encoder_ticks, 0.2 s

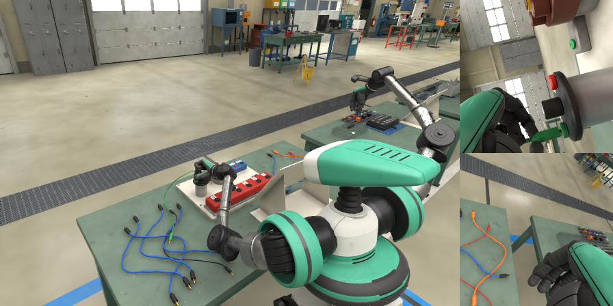R joints -4 127 34 68 106 -81 21, 519 -495 462, 1 0 -100, 92 -39 1, 27, tips 15 26 124, 21 68 126, 4 68 125, -12 69 122, -28 71 109. L joints 60 14 -38 73 -20 -65 -9, 750 228 140, 40 79 -46, -91 41 -9, 0, tips 17 -38 106, 18 -57 108, 7 -44 74, -10 -40 65, -21 -39 59. Torso joints 206. Base. Camera -367 608 917, 78 -40 -48, -44 -90 4
2004,3488,2439,2818,3254,1122,2287,27,15,26,124,21,68,126,4,68,125,-12,69,122,-28,71,109,2736,2209,1615,2874,1817,1305,1944,0,17,-38,106,18,-57,108,7,-44,74,-10,-40,65,-21,-39,59,206,0,0,2048

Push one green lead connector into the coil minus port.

2004,3488,2439,2818,3254,1122,2287,28,15,26,124,21,68,126,4,68,125,-12,70,122,-27,71,109,2736,2210,1614,2875,1817,1306,1944,0,18,-42,103,19,-51,105,7,-44,72,-10,-40,63,-21,-39,57,206,0,0,2048
